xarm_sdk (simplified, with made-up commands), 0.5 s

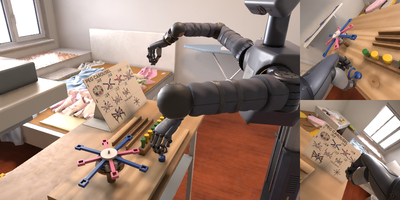R 546 -306 1147, 14 -2 -99, 98 -17 14, 0, tips 14 39 123, 21 48 125, 4 50 125, -12 51 122, -28 53 109. L 426 146 929, 0 0 -100, -70 -71 0, 41, tips 15 -18 125, 21 -75 126, 4 -75 125, -12 -76 122, -27 -78 109. Base. Camera 328 914 1486, 17 -89 -41, -98 -19 0
right.set_servo_cartesian([546.4, -306.3, 1146.9, 172.1, -0.2, 80.4])
right.set_gripper_position(0)
right.move_thumb(13.6, 39.1, 123.2)
right.move_index(21.5, 48.1, 124.8)
right.move_middle(4.3, 49.8, 124.6)
right.move_ring(-12.3, 50.8, 121.8)
right.move_little(-28.0, 53.5, 108.7)
left.set_servo_cartesian([426.2, 145.5, 928.9, -180.0, -0.1, -44.8])
left.set_gripper_position(367)
left.move_thumb(14.6, -18.4, 124.6)
left.move_index(20.8, -74.8, 125.6)
left.move_middle(4.4, -74.9, 125.3)
left.move_ring(-12.5, -76.3, 121.9)
left.move_little(-27.4, -77.7, 109.0)
base.move(0.0, 0.0, 0.0)

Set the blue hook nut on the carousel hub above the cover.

right.set_servo_cartesian([546.4, -306.4, 1146.8, 172.1, -0.2, 80.4])
right.move_thumb(14.7, 42.8, 122.3)
right.move_index(21.7, 50.2, 124.9)
right.move_middle(4.3, 50.1, 125.1)
right.move_ring(-12.3, 51.6, 121.8)
right.move_little(-27.9, 53.3, 108.7)
left.set_servo_cartesian([425.7, 145.1, 893.8, -179.9, -0.1, -44.9])
left.set_gripper_position(337)
left.move_thumb(14.7, -19.9, 124.5)
left.move_index(20.7, -73.1, 125.5)
left.move_middle(3.4, -73.8, 125.3)
left.move_ring(-12.5, -73.5, 121.9)
left.move_little(-27.6, -75.7, 109.0)
base.move(-0.1, 0.0, 0.0)
